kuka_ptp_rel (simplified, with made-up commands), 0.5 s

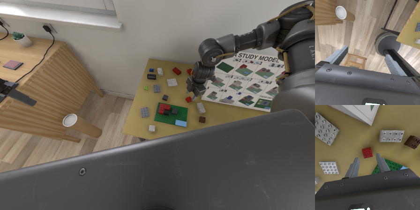R joints 95 42 -120 121 -65 -9 65, 422 -289 61, -1 -1 -100, -98 -19 1, 48. L joints 147 59 -130 128 -83 29 132, 383 406 321, 0 0 -100, -33 -94 1, 110. Torso joints 750. Camera 113 -13 626, 45 -10 -89, -21 -98 0

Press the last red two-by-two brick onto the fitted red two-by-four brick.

R: PTP_REL {A1 -2.38, A2 0.03, A3 -0.25, A4 -1.30, A5 1.57, A6 -2.31, A7 -1.98}
L: PTP_REL {A1 -0.07, A2 -0.06, A3 -0.01, A4 -0.12, A5 0.02, A6 -0.01, A7 -0.07}
